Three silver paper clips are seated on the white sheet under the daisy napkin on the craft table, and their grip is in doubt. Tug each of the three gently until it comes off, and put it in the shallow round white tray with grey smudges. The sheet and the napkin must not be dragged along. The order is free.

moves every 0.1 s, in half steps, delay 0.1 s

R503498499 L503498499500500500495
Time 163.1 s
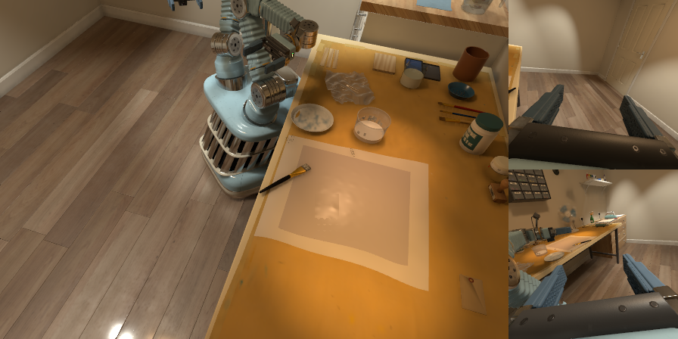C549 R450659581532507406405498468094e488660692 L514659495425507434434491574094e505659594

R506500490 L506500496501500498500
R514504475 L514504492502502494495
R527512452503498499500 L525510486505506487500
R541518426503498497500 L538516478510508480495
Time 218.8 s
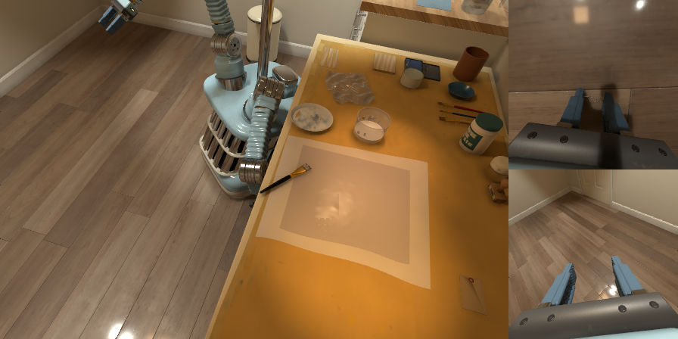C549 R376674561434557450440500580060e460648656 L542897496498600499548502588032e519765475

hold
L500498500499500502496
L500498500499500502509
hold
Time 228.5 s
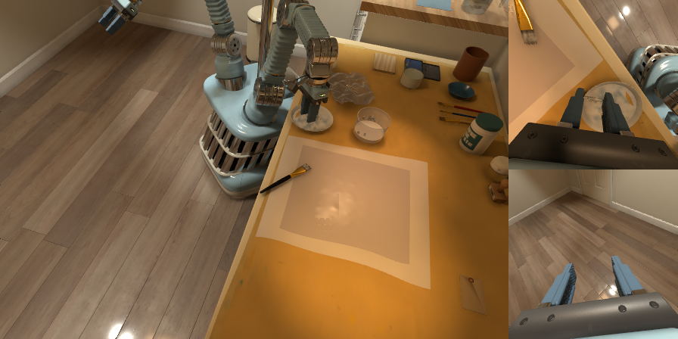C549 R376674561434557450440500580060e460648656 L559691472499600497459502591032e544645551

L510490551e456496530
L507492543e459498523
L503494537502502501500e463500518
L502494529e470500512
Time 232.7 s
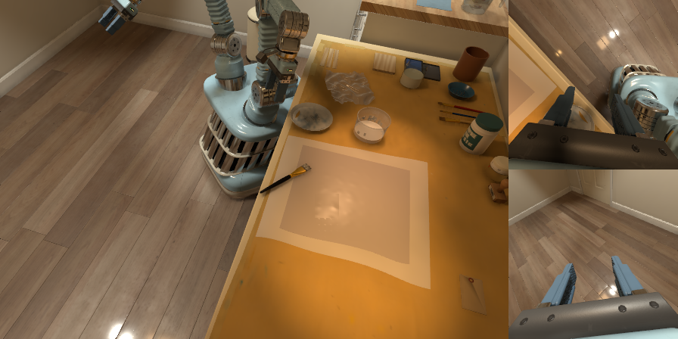C549 R376674561434557450440500580060e460648656 L528682486483598492461501592060e526645567

L457482501
L477488500498500506500
hold
hold
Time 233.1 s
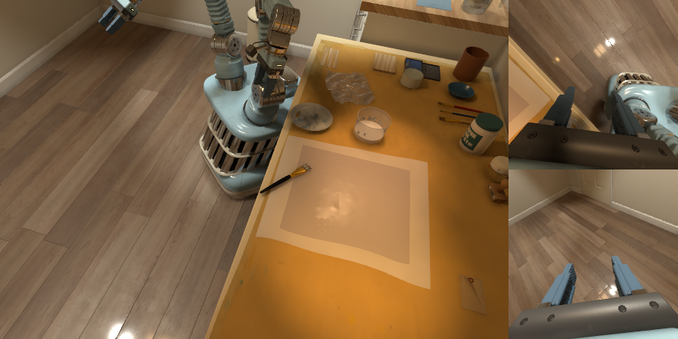C549 R376674561434557450440500580060e460648656 L520679486478597491461500592060e526645568

hold
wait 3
L502500501
hold
L502498501
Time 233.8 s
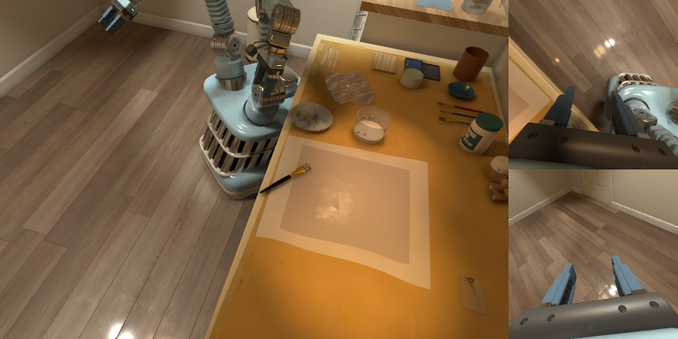C549 R376674561434557450440500580060e460648656 L520679486478597491461500592060e526645568

hold
hold
hold
hold
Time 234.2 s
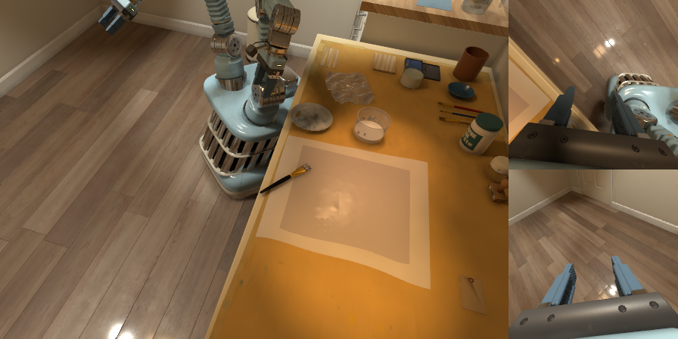C549 R376674561434557450440500580060e460648656 L520679486478597491461500592060e526645568

hold
hold
hold
hold
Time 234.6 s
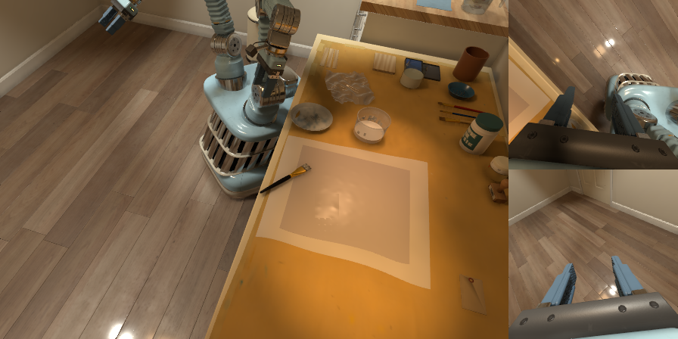C549 R376674561434557450440500580060e460648656 L520679486478597491461500592060e526645568

done
